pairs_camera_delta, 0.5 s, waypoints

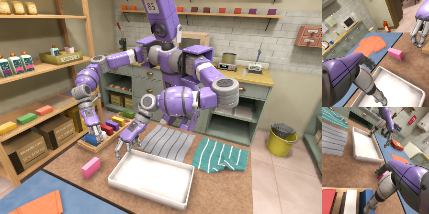R -328 138 886, -4 88 47, 56 41 -72, 96, tips 15 -10 124, 24 103 125, 7 104 125, -10 40 66. L -134 183 746, -4 89 46, 72 -30 63, 92, tips 15 7 125, 24 -101 125, 7 -100 125, -10 -40 66. Base. Camera 1449, 4 -88 -46

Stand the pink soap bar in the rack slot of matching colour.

R: position x=+11 y=+39 z=-74 rotation rx=-1.7 ry=+29.5 rz=+16.0 thumb thumb_x=+0 thumb_y=+1 thumb_z=+0 index index_x=+0 index_y=+1 index_z=+0 middle middle_x=+0 middle_y=+0 middle_z=+0 ring ring_x=+0 ring_y=+0 ring_z=-1 | L: position x=+0 y=+0 z=+0 grip=+1 thumb thumb_x=+0 thumb_y=+0 thumb_z=+0 index index_x=+0 index_y=+0 index_z=+1 middle middle_x=+0 middle_y=+0 middle_z=+0 ring ring_x=+0 ring_y=+0 ring_z=+0 | base forward=+0 left=+0 turn_left=+0.0
